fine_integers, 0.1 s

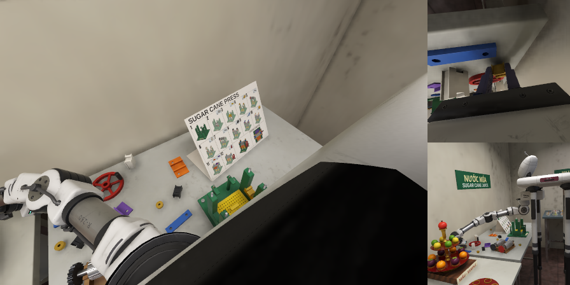R 799 290 28, 16 -65 -74, 98 20 4, 27. Base. Head -34 49. Camera 235 -44 658, 54 -37 -75, -57 -82 0
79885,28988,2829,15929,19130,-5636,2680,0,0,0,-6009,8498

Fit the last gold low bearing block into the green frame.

79817,29033,7482,15936,19128,-5647,0,-18,-3,-1,-5980,8492
